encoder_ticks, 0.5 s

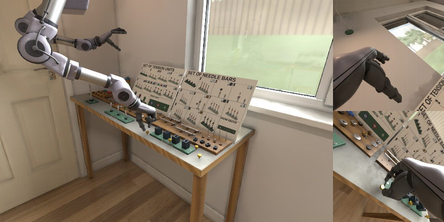R joints -34 9 101 22 -27 -31, 254 -303 42, 10 -10 -99, 94 35 6, 11, tips 15 28 125, 22 64 125, 5 44 75, -11 40 66, -27 38 59. L joints -58 15 135 0 28 0, 289 257 416, 92 -15 -37, -34 20 -92, 96, tips 15 12 123, 26 -105 124, 5 -106 125, -16 -106 122, -40 -102 103. Torso joints 739. Base. Camera -19 -1079 434, 40 84 -35, 90 -43 1
1656,2153,3201,2304,1745,1695,11,15,28,125,22,64,125,5,44,75,-11,40,66,-27,38,59,1394,2214,3584,2053,2371,2042,96,15,12,123,26,-105,124,5,-106,125,-16,-106,122,-40,-102,103,739,0,0,2048

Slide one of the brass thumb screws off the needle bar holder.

1671,2152,3167,2323,1762,1673,11,15,28,125,22,64,125,5,44,75,-11,40,66,-27,37,59,1394,2214,3584,2053,2371,2042,96,15,12,123,26,-105,124,5,-106,125,-16,-106,122,-40,-102,103,739,0,0,2048
